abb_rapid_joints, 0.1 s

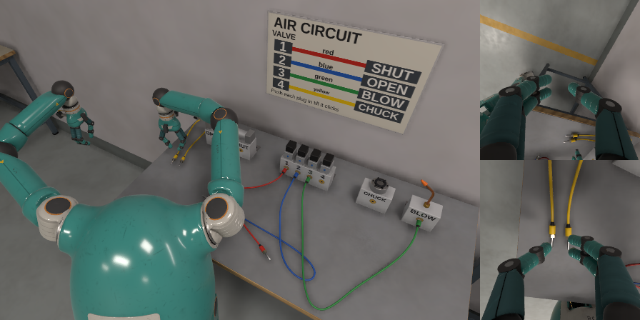R joints 125 32 -90 67 111 -88 159, 547 8 86, -7 -3 -100, -17 -99 4, 25, tips 0 -22 145, 12 20 146, -12 21 146. L joints 103 81 -63 86 -81 101 18, 540 360 143, 0 0 -100, 97 -23 0, 25, tips 0 21 146, 12 -20 147, -12 -20 147. Torso joints 414. Base. Camera -426 -318 1015, 69 4 -72, 1 -100 -4
T_ROB_R: MoveAbsJ [124.6,31.5,-89.6,66.8,111.0,-88.0,159.4], vmax, fine, tool0;
T_ROB_R: g_MoveTo 24.9;
T_ROB_R: Set_thumb [0.0,-21.6,145.4];
T_ROB_R: Set_index [11.5,20.3,146.4];
T_ROB_R: Set_middle [-11.5,20.6,146.4];
T_ROB_L: MoveAbsJ [103.2,80.6,-63.4,86.0,-81.3,100.7,17.9], vmax, fine, tool0;
T_ROB_L: g_MoveTo 24.7;
T_ROB_L: Set_thumb [0.0,21.4,145.7];
T_ROB_L: Set_index [11.5,-20.4,146.8];
T_ROB_L: Set_middle [-11.5,-20.4,146.8];
Set_torso [414.1];
Set_base [0.0,0.0,0.0];

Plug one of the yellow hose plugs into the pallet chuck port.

T_ROB_R: MoveAbsJ [123.8,28.8,-89.8,63.1,110.4,-87.0,161.3], vmax, fine, tool0;
T_ROB_R: g_MoveTo 24.8;
T_ROB_R: Set_thumb [0.0,-21.5,145.4];
T_ROB_R: Set_index [11.5,20.9,146.3];
T_ROB_R: Set_middle [-11.5,20.5,146.3];
T_ROB_L: MoveAbsJ [103.3,80.6,-63.4,86.1,-81.3,100.8,18.0], vmax, fine, tool0;
T_ROB_L: g_MoveTo 24.9;
T_ROB_L: Set_thumb [0.0,21.9,145.9];
T_ROB_L: Set_index [11.5,-20.1,147.0];
T_ROB_L: Set_middle [-11.5,-20.1,147.0];
Set_base [-0.1,-0.1,0.0];
